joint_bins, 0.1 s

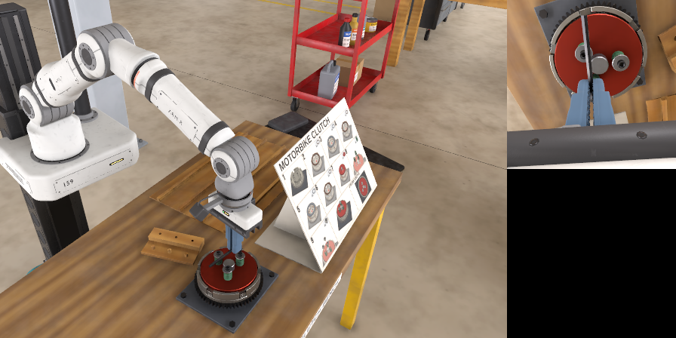R joints -5 51 63 1 66 94, 742 64 142, -1 1 -100, -100 -1 1, 4. Torso joints 491. Base. Camera 1215 -395 803, -56 60 -57, 72 69 3

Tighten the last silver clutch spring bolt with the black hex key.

128 128 127 128 130 122 0 128 128 128 128
